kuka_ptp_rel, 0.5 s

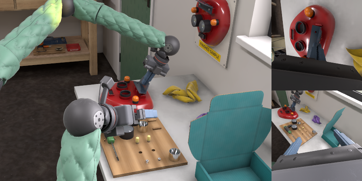R joints 58 23 -26 129 -113 84 -12, 653 8 1091, 44 79 -43, 87 -26 42, 110. L joints -35 115 20 91 117 -100 -65, 628 678 862, -47 -2 -88, 85 26 -46, 3. Torso joints 460. Camera 741 -808 1608, -9 88 -47, 99 12 4

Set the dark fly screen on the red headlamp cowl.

L: PTP_REL {A1 -0.58, A2 0.01, A3 0.13, A4 -0.92, A5 -0.24, A6 0.48, A7 -0.84}
L: GRIP(0.2)
